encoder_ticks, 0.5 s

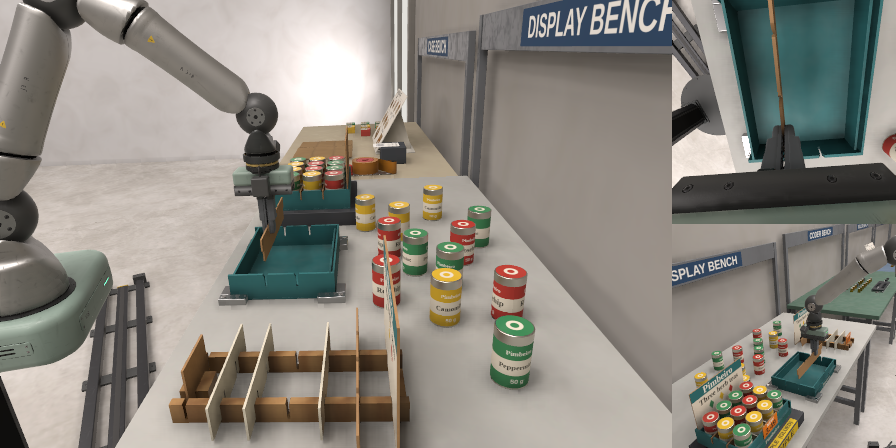R joints -23 21 -23 112 11 49 -82, 499 24 119, 0 0 -100, 97 -25 0, 2. Torso joints 479. Base. Camera 467 -835 449, 18 91 -36, 98 -21 -5
1792,2292,1781,3318,2174,2608,1111,2,479,0,0,2048

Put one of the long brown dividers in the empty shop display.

1804,2297,1787,3331,2191,2583,1097,0,479,0,0,2048
